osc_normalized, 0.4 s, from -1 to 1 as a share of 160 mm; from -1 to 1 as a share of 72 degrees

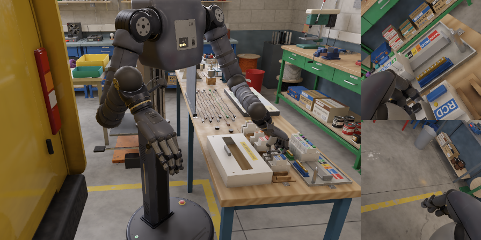R 428 -436 283, 0 0 -100, 100 0 0, 96, tips 15 -12 123, 21 106 124, 4 106 125, -13 107 122, -28 104 102. L 511 139 69, -1 0 -100, -66 -75 1, 24, tips 15 -18 124, 15 -71 125, 6 -44 71, -10 -40 62, -21 -40 56. Base. Camera 870 -843 664, -62 67 -41, 73 68 0

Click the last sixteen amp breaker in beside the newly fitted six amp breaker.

[0.000, 0.000, 0.000, 0.000, 0.000, 0.000, -1.00, 0.000, 0.000, 0.000, 0.000, 0.000, 0.000, 0.000, 0.000, 0.000, 0.000, 0.000, 0.000, 0.000, 0.000, 0.000, 0.130, 0.126, 0.290, 0.000, 0.000, 0.000, 0.81, 0.000, 0.000, 0.000, 0.000, 0.000, 0.000, 0.000, 0.000, -0.017, 0.001, 0.000, -0.015, -0.003, 0.001, -0.011, 0.000, 0.000, 0.000]
